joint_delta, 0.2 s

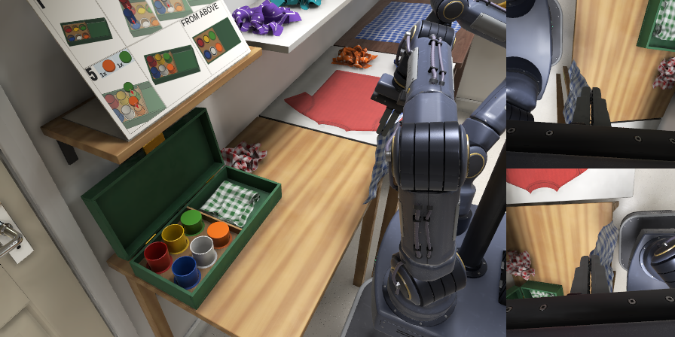R joints -41 -31 -6 106 -29 102 -65, 234 -278 284, 27 0 -96, -96 -1 -27, 2. L joints -43 12 35 93 -26 94 -12, 230 -32 284, 26 0 -97, 96 2 26, 2. Torso joints 331. Base. Camera 93 744 802, 42 -65 -64, -87 -49 -8

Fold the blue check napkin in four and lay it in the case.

R503480518511508517509502 L489495507508507503514502
